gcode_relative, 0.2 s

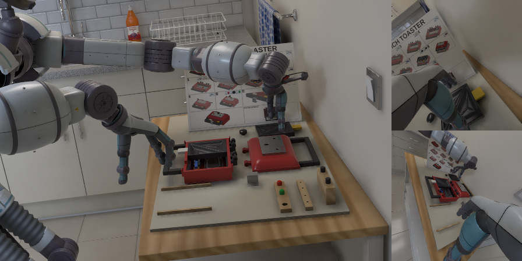R 520 -345 178, 0 0 -100, 74 68 0, 112, tips 21 -8 153, 30 124 155, 6 125 155. L 922 224 57, -1 0 -100, 4 -100 -1, 116, tips 21 10 153, 30 -126 155, 6 -126 155. Base. Camera 740 -1639 754, -6 93 -35, 99 2 -11

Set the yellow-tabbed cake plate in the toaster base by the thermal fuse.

T1 G91 G1 X0.0 Y0.0 Z0.0 A0.0 B0.0 C0.0 S112.3
T2 G91 G1 X1.0 Y0.8 Z-0.8 A0.0 B0.0 C0.0 S115.7
